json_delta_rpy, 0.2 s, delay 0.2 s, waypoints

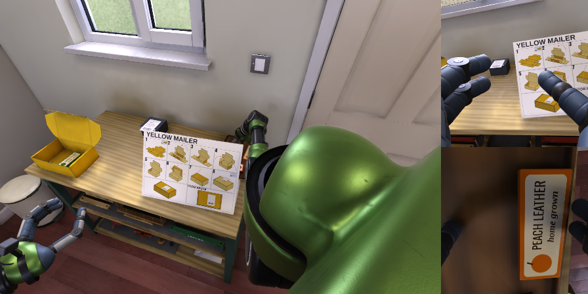R 479 -792 28, -4 -20 -98, -93 -36 11, 104, tips 0 -61 146, 12 61 147, -12 61 147. L 542 -46 336, 47 -88 2, -85 -46 -26, 45, tips 0 32 146, 12 -30 147, -12 -30 147. Base. Head -52 42. Camera 84 -68 782, 46 -58 -67, -79 -62 0

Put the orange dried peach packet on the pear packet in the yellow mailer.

{"right": {"position": {"x": 0.3, "y": 0.5, "z": -3.6}, "rotation": {"roll": -0.2, "pitch": 0.9, "yaw": 0.0}, "thumb": {"thumb_x": 0.0, "thumb_y": -1.4, "thumb_z": -0.2}, "index": {"index_x": 0.0, "index_y": -0.4, "index_z": 0.1}, "middle": {"middle_x": 0.0, "middle_y": 0.5, "middle_z": -0.1}}, "left": {"position": {"x": 0.8, "y": -0.4, "z": -0.4}, "thumb": {"thumb_x": 0.0, "thumb_y": 0.4, "thumb_z": -0.4}, "index": {"index_x": 0.0, "index_y": -0.3, "index_z": 0.3}, "middle": {"middle_x": 0.0, "middle_y": -0.1, "middle_z": 0.2}}, "base": {"forward": 0.3, "left": 0.0, "turn_left": 0.0}}
